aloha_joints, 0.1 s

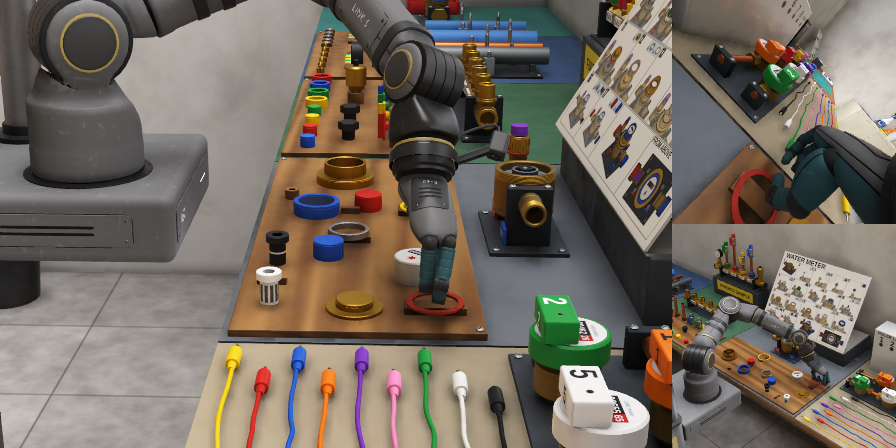R joints -27 68 -72 100 46 38 39, 455 -282 854, 0 0 -100, -1 -100 0, 7, tips 15 26 91, 15 53 92, 5 36 62. Torso joints 530. Base. Camera 389 -1261 1264, -3 95 -32, 100 3 0
[-0.463, 1.188, -1.254, 1.743, 0.808, 0.658, 0.683, 0.08, 0.015, 0.026, 0.091, 0.015, 0.053, 0.092, 0.005, 0.036, 0.062, 0.530, 0.000, 0.000, 0.000]

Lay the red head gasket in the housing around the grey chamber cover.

[-0.454, 1.206, -1.229, 1.742, 0.821, 0.635, 0.689, 0.08, 0.014, 0.026, 0.091, 0.015, 0.053, 0.092, 0.005, 0.036, 0.063, 0.530, 0.000, 0.000, 0.000]
